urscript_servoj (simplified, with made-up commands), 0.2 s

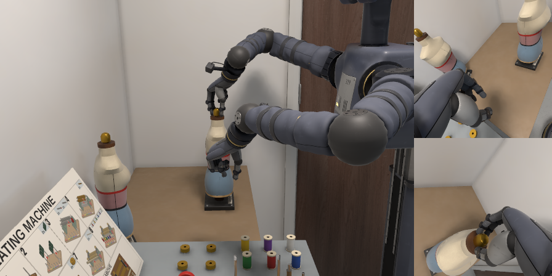R joints 112 46 -105 120 73 -104 123, 491 -236 355, 0 1 -100, 59 -81 -1, 22, tips 11 28 124, 24 64 125, 6 64 125, -10 42 56, -22 42 51. L joints 84 59 -93 122 75 -46 37, 460 121 262, -15 -21 -97, -82 57 0, 10, tips 14 -29 124, 15 -65 126, 6 -44 74, -10 -40 66, -21 -39 60. Torso joints 716. Base. Camera 487 1152 680, 3 -96 -29, -100 -2 -3
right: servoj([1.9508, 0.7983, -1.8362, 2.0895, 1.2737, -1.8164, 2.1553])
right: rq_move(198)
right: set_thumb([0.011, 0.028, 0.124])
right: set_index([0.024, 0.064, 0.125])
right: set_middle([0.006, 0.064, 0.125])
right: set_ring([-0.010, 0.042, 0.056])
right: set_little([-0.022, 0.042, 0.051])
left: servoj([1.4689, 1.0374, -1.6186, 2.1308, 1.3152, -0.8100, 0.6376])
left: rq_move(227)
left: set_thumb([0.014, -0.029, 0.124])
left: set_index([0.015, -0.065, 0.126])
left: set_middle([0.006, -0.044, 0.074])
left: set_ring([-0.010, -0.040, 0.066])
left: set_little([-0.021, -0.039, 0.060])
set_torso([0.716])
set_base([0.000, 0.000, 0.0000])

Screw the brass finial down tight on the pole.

right: servoj([1.9718, 0.7651, -1.8651, 2.0555, 1.3173, -1.8367, 2.2135])
right: rq_move(188)
right: set_thumb([0.013, 0.025, 0.124])
right: set_index([0.024, 0.068, 0.125])
right: set_middle([0.006, 0.067, 0.125])
right: set_ring([-0.010, 0.041, 0.056])
left: servoj([1.4704, 1.0368, -1.6175, 2.1314, 1.3162, -0.8116, 0.6385])
left: set_little([-0.022, -0.039, 0.059])
set_base([0.000, 0.000, 0.0005])
